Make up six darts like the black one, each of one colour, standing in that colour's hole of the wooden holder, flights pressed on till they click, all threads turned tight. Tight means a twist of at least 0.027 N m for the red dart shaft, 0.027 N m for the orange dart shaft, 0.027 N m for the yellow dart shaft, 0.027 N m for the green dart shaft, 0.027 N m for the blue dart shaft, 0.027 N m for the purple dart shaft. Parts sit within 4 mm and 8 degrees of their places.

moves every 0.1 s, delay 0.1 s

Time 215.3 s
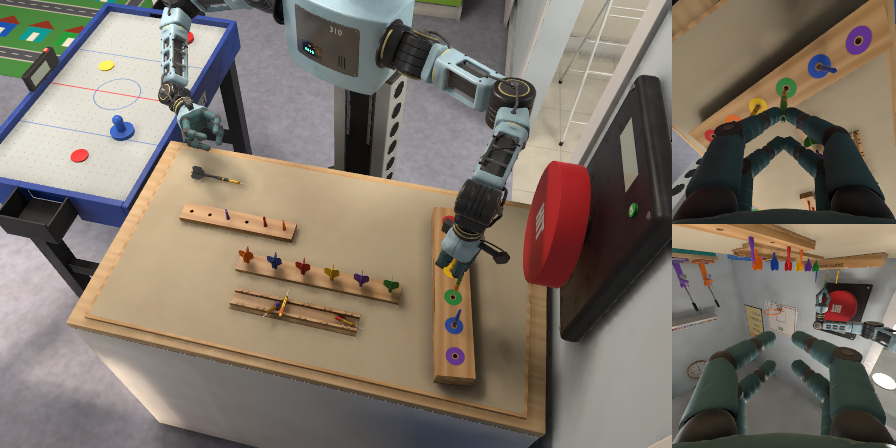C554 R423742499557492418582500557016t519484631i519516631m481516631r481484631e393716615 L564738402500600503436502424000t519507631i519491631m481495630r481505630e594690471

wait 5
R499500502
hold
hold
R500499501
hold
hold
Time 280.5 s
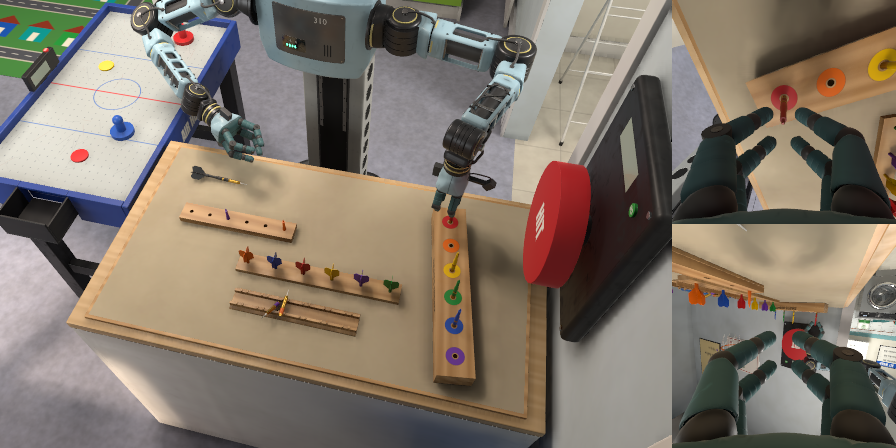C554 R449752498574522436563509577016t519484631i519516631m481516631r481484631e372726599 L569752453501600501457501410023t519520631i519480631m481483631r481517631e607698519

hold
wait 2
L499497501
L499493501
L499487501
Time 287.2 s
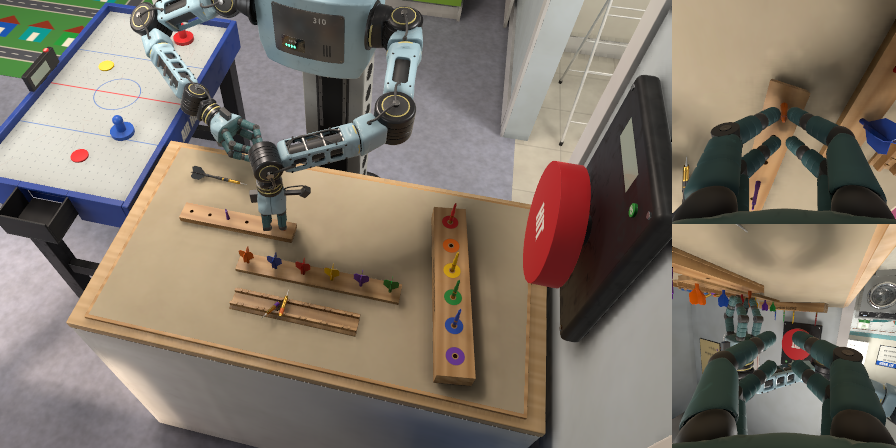C554 R449752498574522436563509577016t519484631i519516631m481516631r481484631e372726599 L465767451501600500506500400005t519510631i519489631m481490631r481509631e535708481

Lt500501500i500499500m500504500
Lt500499500i500502500m500501500r500499500
L501495501t500493497i500511495m500509496r500491495
L501486501t500487494i500519491m500517491r500483490
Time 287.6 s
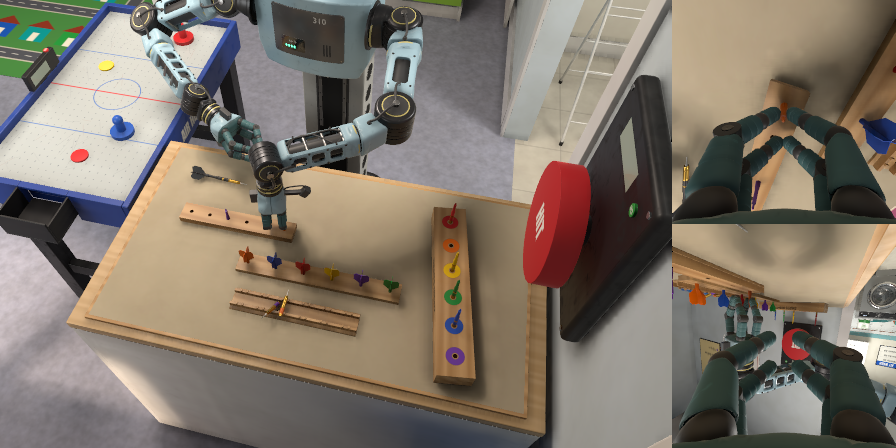C554 R449752498574522436563509577016t519484631i519516631m481516631r481484631e372726599 L465767451501600500506499400005t519510631i519489632m481492631r481506632e535708481

L500479502t500485492i500523487m500521487r500479487
L499479504m500520488
L497479509
L495476515e497488499
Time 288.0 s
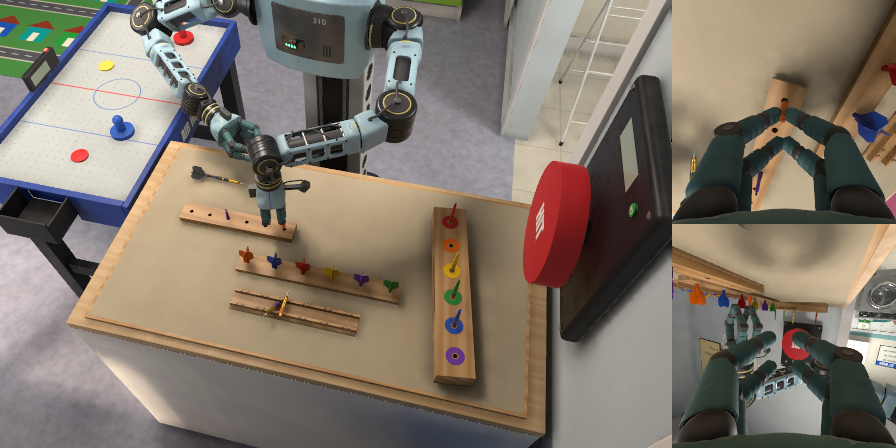C554 R449752498574522436563509577016t519484631i519516631m481516631r481484631e372726599 L465762452501600499506499400000t519507630i519491631m481494630r481504630e536706480

L493474517t500487494e497488500
L493477517e496489500
L495484513e496491500
L498491508e497497500
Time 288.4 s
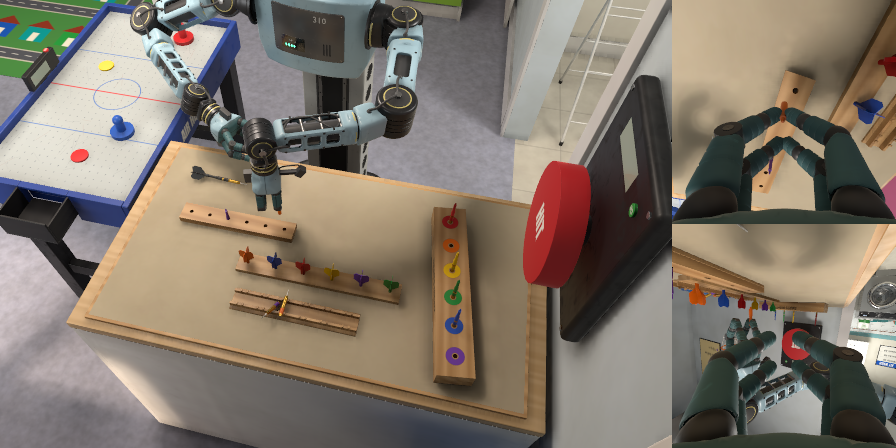C554 R449752498574522436563509577016t519484631i519516631m481516631r481484631e372726599 L462754456501600499506499400000t519507630i519491631m481494630r481504630e535702480

Le498499500
hold
hold
hold
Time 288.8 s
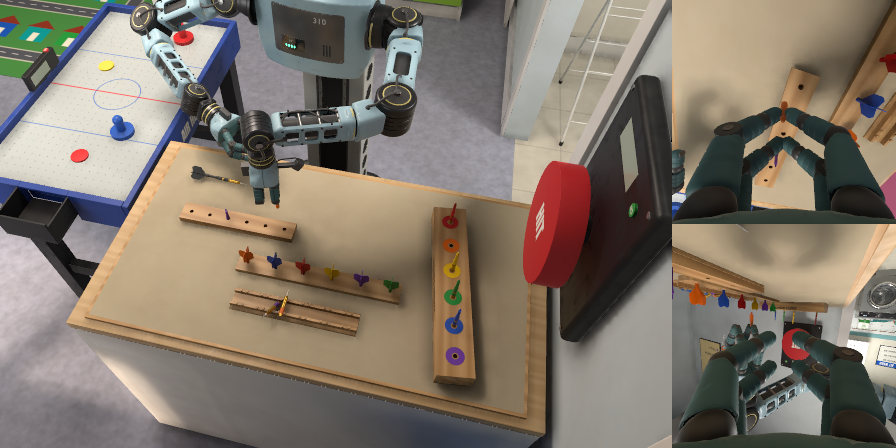C554 R449752498574522436563509577016t519484631i519516631m481516631r481484631e372726599 L462751458501600500506499400000t519508630i519491631m481494630r481504630e535701480

B501502503
B502507514
B504514529
B506521543
L504500499 B508528555
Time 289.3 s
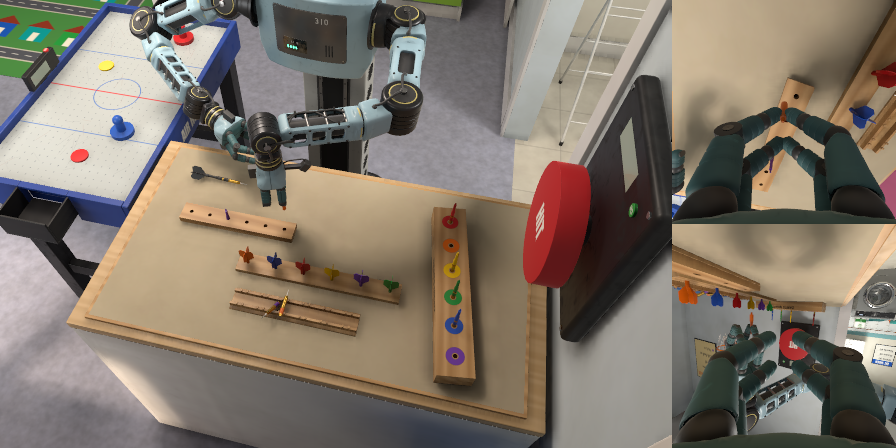C554 R454752495577522439560509579016t519484631i519516631m481516631r481484631e374726592 L468751456501600499510499400000t519508630i519491631m481494630r481504630e541701480

B509533565
B509536572
B509537574
L500499503500500500500 B509536573
